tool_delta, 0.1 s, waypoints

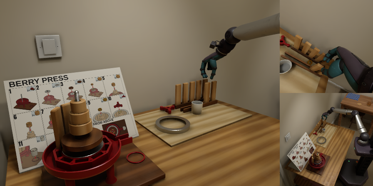R 356 228 1032, -1 100 0, -50 -1 86, 26, tips 15 26 124, 24 67 125, 7 67 126, -10 40 66, -21 39 59. Base. Camera 402, -1 29 96, 100 3 0

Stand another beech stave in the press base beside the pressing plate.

R501500524500500500501t500500500i500501500m500500500r500500500l501500499 B500500500
